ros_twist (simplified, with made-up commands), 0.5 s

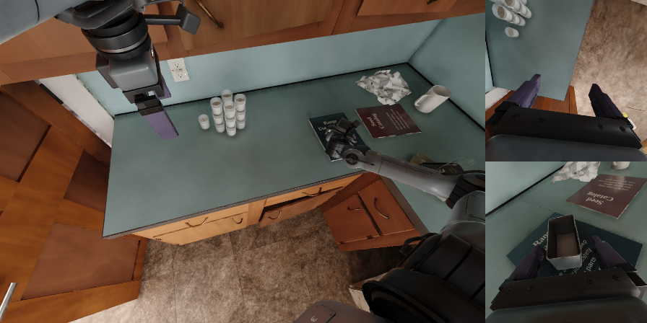R 405 -713 52, 33 -81 -48, -92 -38 0, 94. L 504 -51 473, 2 -4 -100, -96 27 -3, 94. Base. Camera 215 -36 729, 41 -27 -87, -55 -84 0

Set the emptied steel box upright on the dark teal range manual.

right_twist: {linear: {x: -0.034, y: 0.083, z: 0.133}, angular: {x: 0.00, y: 0.00, z: 0.00}}
right_gripper: {position: 0.094}
left_twist: {linear: {x: 0.000, y: 0.000, z: 0.000}, angular: {x: 0.00, y: 0.00, z: 0.00}}
left_gripper: {position: 0.094}
cmd_vel: {linear: {x: 0.000, y: 0.000}, angular: {z: 0.000}}
